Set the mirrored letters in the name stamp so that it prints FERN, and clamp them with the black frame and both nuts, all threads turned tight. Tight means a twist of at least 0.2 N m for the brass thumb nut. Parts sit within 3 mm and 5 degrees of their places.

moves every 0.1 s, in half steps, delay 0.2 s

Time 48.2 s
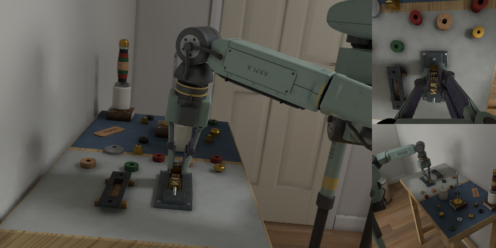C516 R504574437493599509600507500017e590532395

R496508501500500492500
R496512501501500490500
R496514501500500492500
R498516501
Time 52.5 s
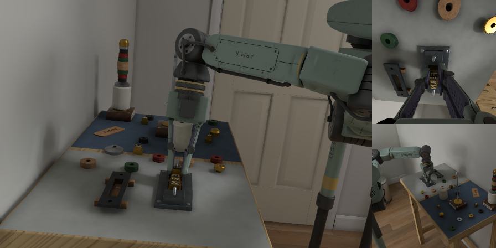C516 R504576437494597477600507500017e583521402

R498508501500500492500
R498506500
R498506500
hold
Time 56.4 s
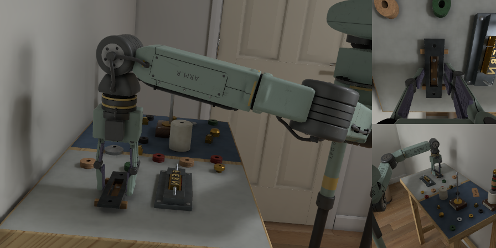C516 R475580419500600500600500500040e563533407

hold
hold
hold
hold
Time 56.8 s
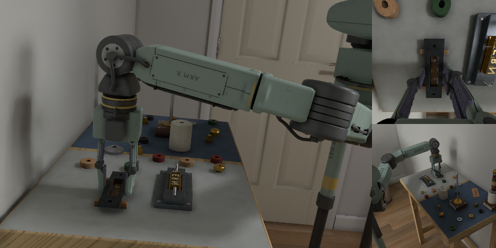C516 R475580419500600500600500500039e564533407

hold
R500490500
R502474500
R507450504
R521436507
R555450518
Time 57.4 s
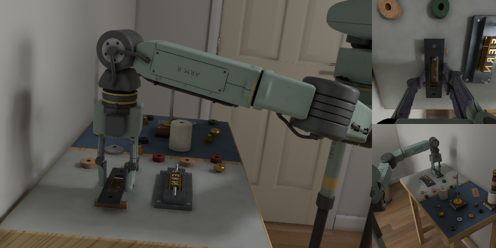C516 R476575420500600500600500500039e564530408

R588474529
R599490532
R595498532
R576508528
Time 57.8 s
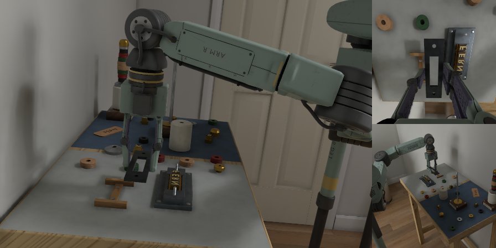C516 R491568425499600499600501500039e577526402

R555514518
R532518510
R513516505
R502510500
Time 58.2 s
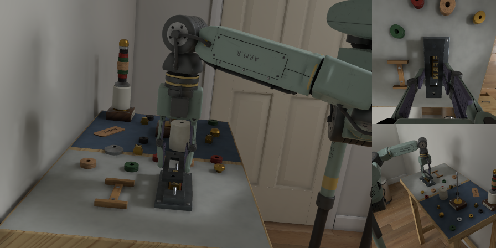C516 R504571429500600500600500500039e587526398

hold
hold
hold
hold
R500504500500502506500
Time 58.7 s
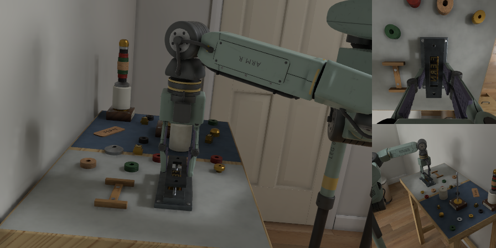C516 R504572429500600500600500500039e587527398

R500508500501502511500
R502508500501500511500
R501508502500500508500
R500508500
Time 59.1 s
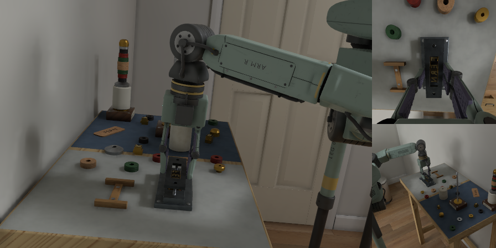C516 R504574429494600501600506500039e590529396

R500506498500500502500
R500506498
R502504500
R500504500
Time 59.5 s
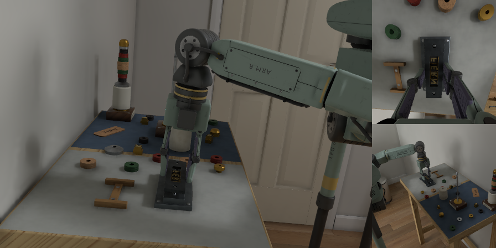C516 R504575429492600500600508500039e592530396

R498504500
R496506499
R496506499499500496500
R496510501498500491500
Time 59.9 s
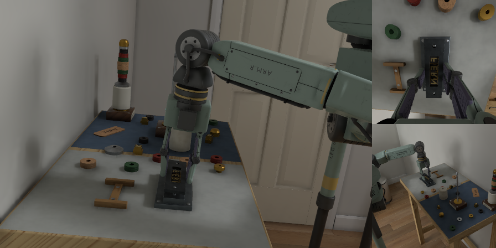C516 R504575429492600501600508499039e591530396

R498512501499500489500
R498516501498500491500
R498516500
R500514500499500498500
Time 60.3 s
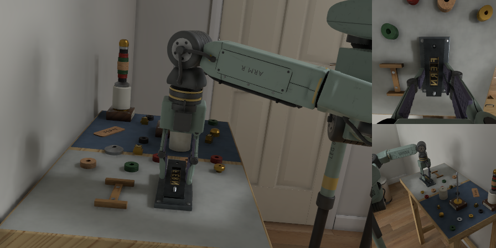C516 R504576429499600501600501499040e588530397

R498500500500500500500
hold
hold
hold
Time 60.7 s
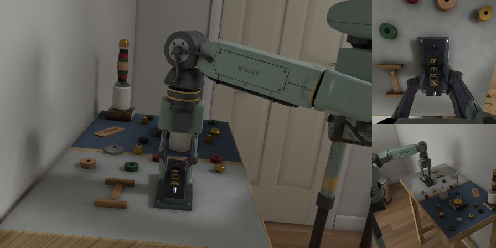C516 R504576429499600501600501500039e587529397

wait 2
R500494500500500500500
R500490500
R500486500
R500484500
R500484500
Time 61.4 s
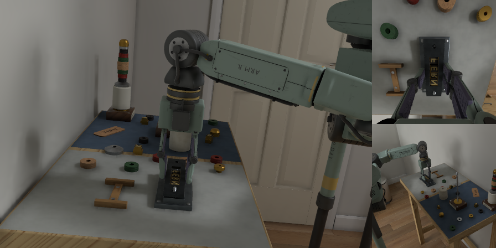C516 R504575429500600501600500500039e587529397

R500486500
hold
hold
hold
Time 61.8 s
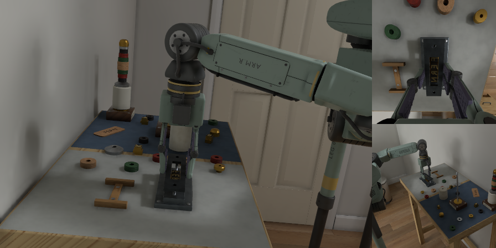C516 R504572429499600501600501500039e587528398

R502498500496500499500
R502498500492500500500
R500498502490500499500
R500498502488500499500
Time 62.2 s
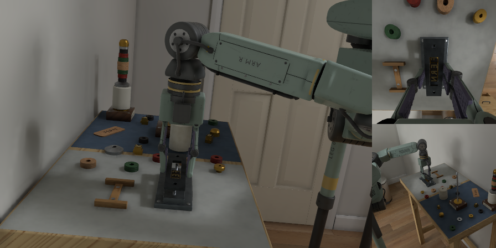C516 R504572429500600497600500500039e587527398

R500500502490500498500
R500504502496500493500
R500508502499500489500
R498510500499500489500
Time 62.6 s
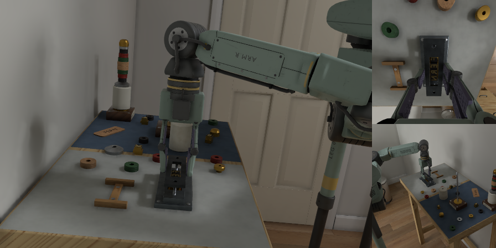C516 R504573430502600491600498500039e585524400

R498508500500500492500
R498506500
R498506500
R500504500
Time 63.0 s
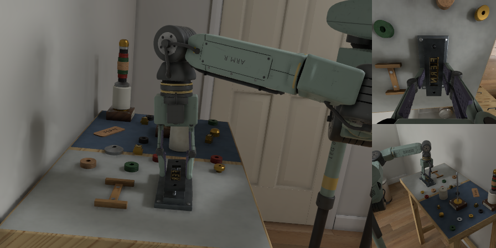C516 R503575430508599492600492500039e581525401

R500504500
R502502499
R502502499500500502500
hold
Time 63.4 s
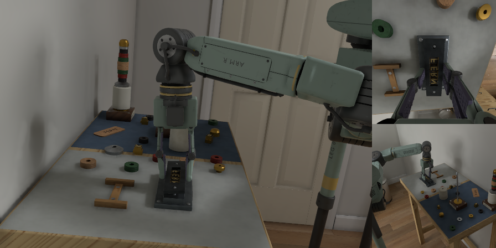C516 R504576430508599491600492500039e581525400

R502502500501500504500
R504506501501500511500
R502508500499500512500
R500508500500500508500
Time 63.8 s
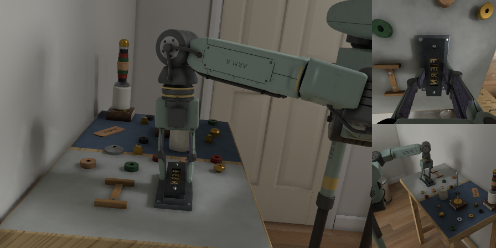C516 R504577430504600492600496500039e584526399

R500508500
hold
hold
R500502500500500500510
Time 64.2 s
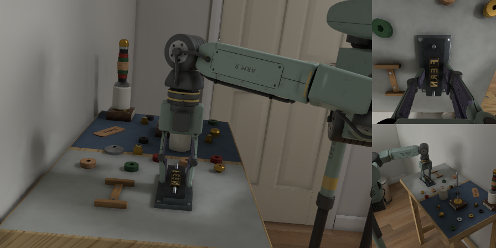C516 R504578430500600491600500500039e586527398

R500502500500500500507
hold
hold
R500498500
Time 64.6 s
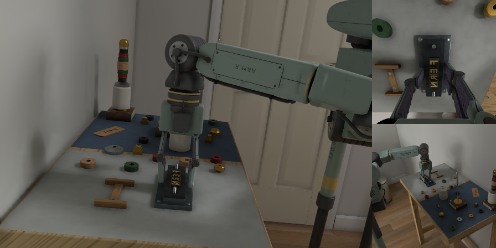C516 R504578430500600491600500500047e586527398

R500490500
R500480500
R500464502
R500450502
R500448502504500499500
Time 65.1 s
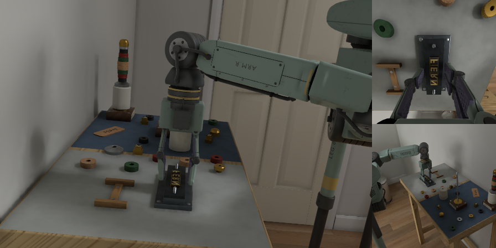C516 R504574430500600491600500500047e586525399

R502460500508500500500
R500478500510500501500
R500492500511500499500
R500500500508500500500
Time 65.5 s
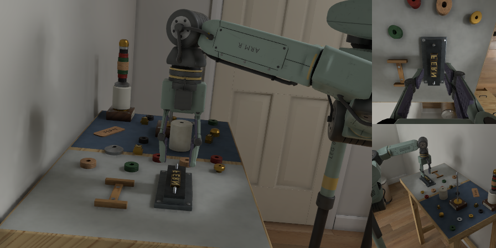C516 R504566430500600495600500500047e586523400

hold
R500500500
hold
B499500499
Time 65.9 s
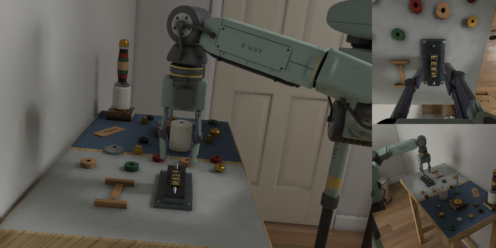C516 R504565430500600500600500500047e587524399

B492502494
B478505485
B462509475
B450512467
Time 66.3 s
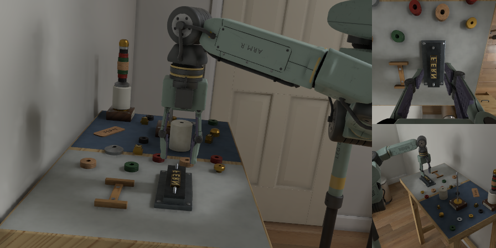C516 R507566436500600500600500497047e588524401

B445513462
R500498500500500500500 B447513463
R498502500 B452512467
B464509475
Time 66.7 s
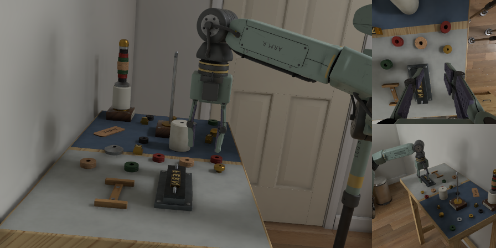C516 R524565458500600500599500486047e600524414

B479505485
hold
hold
hold
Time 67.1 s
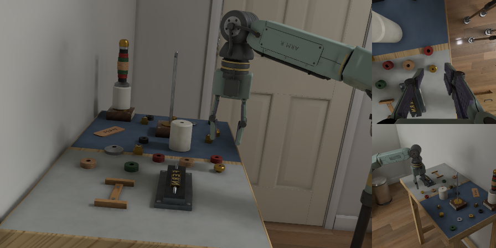C516 R531565464500600500598500482047e607524420

hold
hold
hold
R499504498500488500492
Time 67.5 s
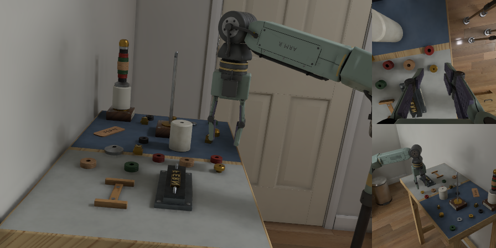C516 R530565464500600500598500482047e606524419

R500508494500472500500
R497516489500446500500
R496522484500428500500
R496526483500426500500
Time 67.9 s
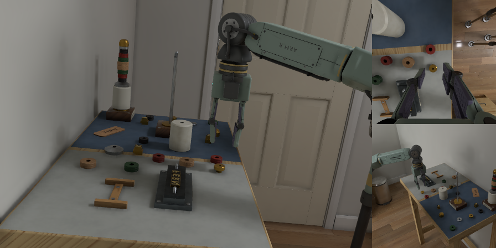C516 R530567463500600500600500504039e607523419

R496526484500434500500
R498526491500458500500
R499524498500482500500
R500514500
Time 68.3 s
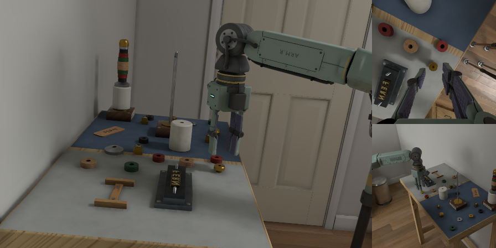C516 R530574460500600500587500549039e609522419

hold
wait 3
R498500500
hold
hold
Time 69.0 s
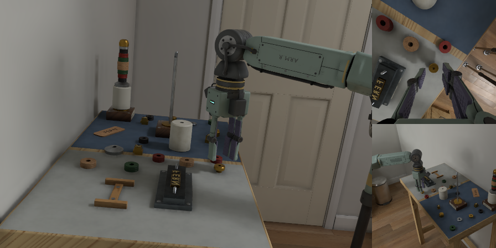C516 R529575460500600500587500549039e609523419

hold
R500508500
R500516500
R500524500
R500528500500500500496
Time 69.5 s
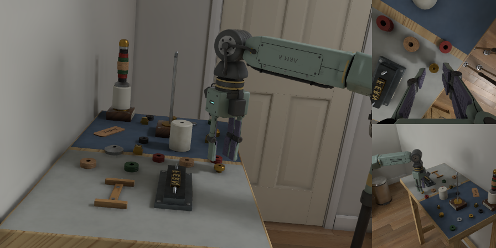C516 R529576460500600500587500549039e609523418

R500524500
R500514500
R500506500
hold
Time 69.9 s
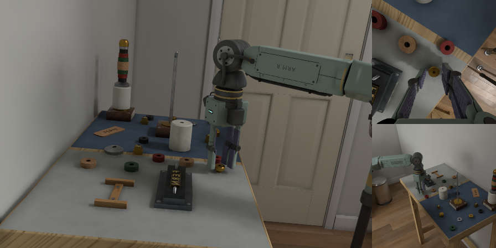C516 R529581460500600500587500549035e609526418

hold
R500500500500500500484
hold
hold
hold
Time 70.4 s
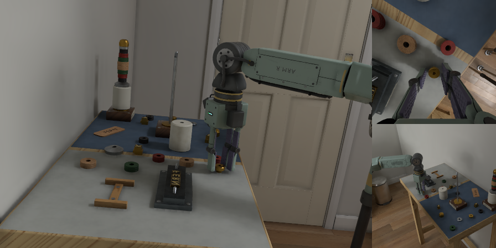C516 R529581460500600500587500549034e609526418

hold
R500500500500500500492
hold
hold
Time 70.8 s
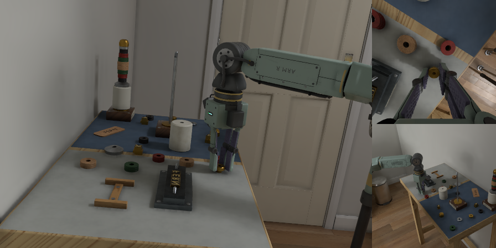C516 R529581460500600500587500549023e609526418

hold
hold
R500488500
R500472500500496500500
R497450497500482500500
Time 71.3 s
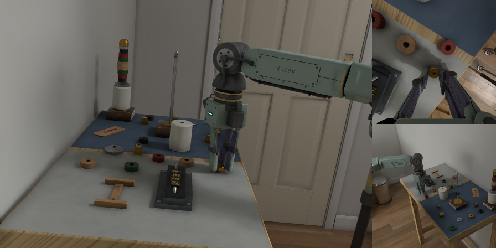C516 R529580460500600500587500550023e609525418

R491436494500466500500
R484442490500438500500e492476515
R480460489500414500500e487490511
R477480486500402500500
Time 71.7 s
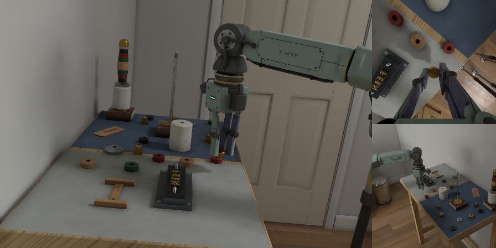C516 R527569458500600500571500570023e608520420

R475494485500402500500e487496509
R475498485500398500500e484506506
R477502484498398500500e487498509
R477500484498398500500e489490512
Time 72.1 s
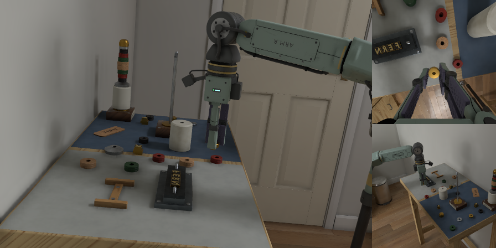C516 R522566455500600501496499600023e605519422

R477498486500400502500e486504507
R475500485500400502500e486506507
R475502483500400500500
R477498486500400500500e485498511
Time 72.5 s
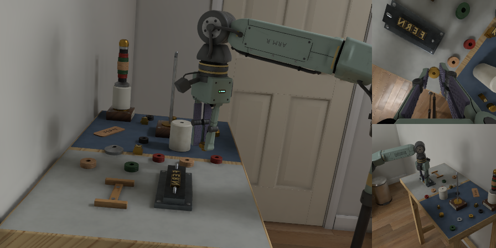C516 R517566452500600500436500577023e602519424

R477498486500400500500e484508506
R477500486500400500500e483502510
R477502486498400500500
R477500486498398500500
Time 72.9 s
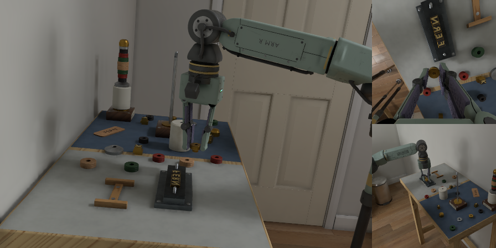C516 R512566448500600501400500505023e599519426

R475500485500400500500e483506510
R477502486500406502500e483514504
R479506486500410500500
R482506489500422500500
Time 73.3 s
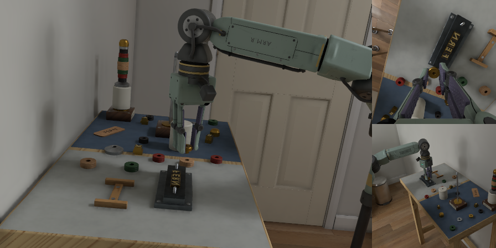C516 R506567445500600500422500437023e595519429

R488510491500442500500
R493514494500466502500
R497516497500484502500
R498510500
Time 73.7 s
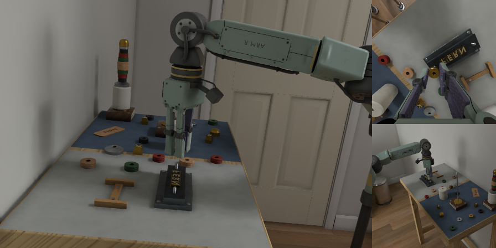C516 R504569444500600500449500414023e593519430

hold
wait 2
R502502500
R501502502500502500500
R501504502
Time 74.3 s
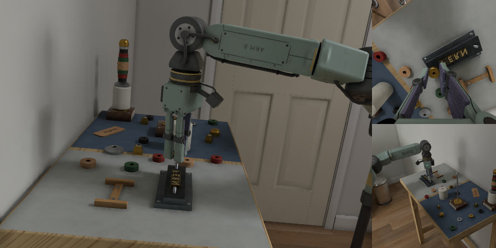C516 R504570444499600500451500413023e593520430

R501506502
R502508500
R500508500
R500508500
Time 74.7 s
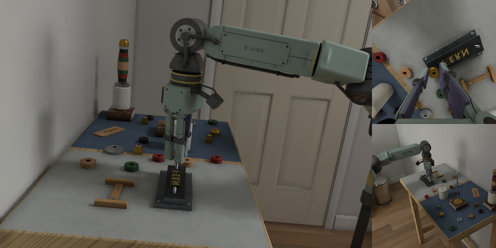C516 R504571444499600500450500413023e594520430

R500510500
R500510500
R500506500
R502502500
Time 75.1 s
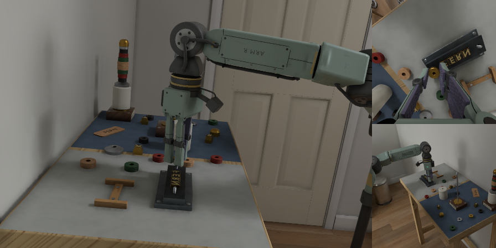C516 R504573444499600500450500413023e593521429

R502502500
hold
hold
R502502500500548498500
R502502500500594498500
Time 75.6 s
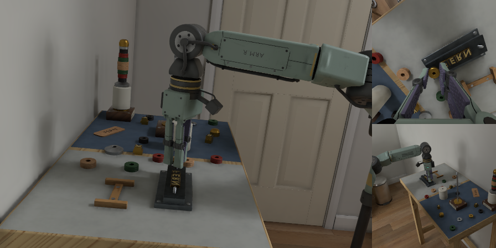C516 R504574444499600500450500413023e594521429

R502502500500612500500
R502502500500614500500
R504502501500614498500
R504502501500614498500
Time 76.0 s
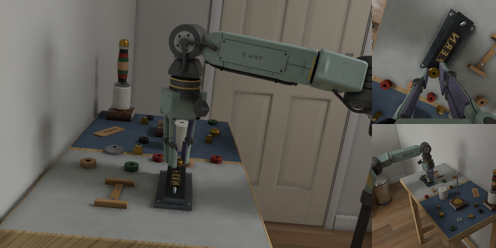C516 R504574444499600500405500470023e593524428

R504500501500614500500
R504500501500616500500
R504500501500614498500
R504500501500614498500
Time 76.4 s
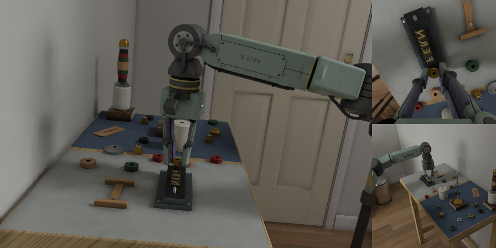C516 R504574444500600500420500560023e592527428

R506500501500612498500
R506500501500614498500
R506500500500616498500
R506500500500616498500
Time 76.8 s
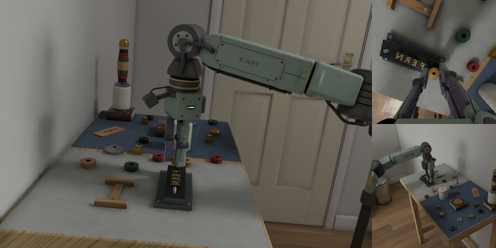C516 R504574444500600500490500600023e591530427

R506500500499614498500
R506500500499614498500
R504500499500614498500
R504500499500614498500
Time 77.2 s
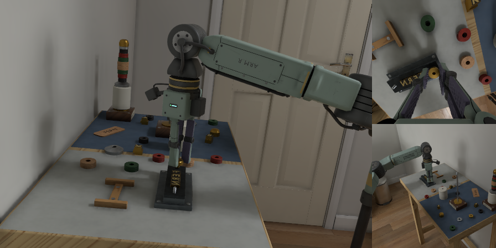C516 R504574444500600500559500581023e591532427

R505500497500612498500
R505500497500614498500e504496499
R505500497500614498500
R502500499498614500500
